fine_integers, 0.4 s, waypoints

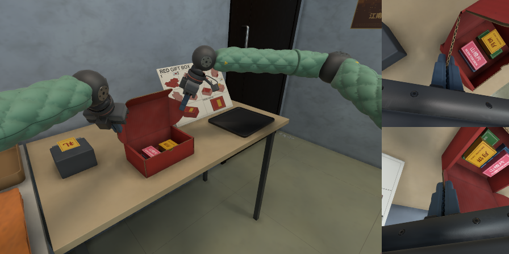R 835 -133 166, 31 28 -91, -73 69 -3, 2. L 827 140 165, 43 -37 -83, -69 -72 -3, 2. Base. Camera 197 341 485, 69 -56 -46, -63 -77 -2
83499,-13260,16551,-10893,25043,1896,209,82708,14038,16486,26263,-10641,8306,209,0,0,0

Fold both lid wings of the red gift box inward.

81928,-10574,16463,-3360,26886,569,0,81215,11132,16397,29374,-2976,9150,24,-11,5,-1
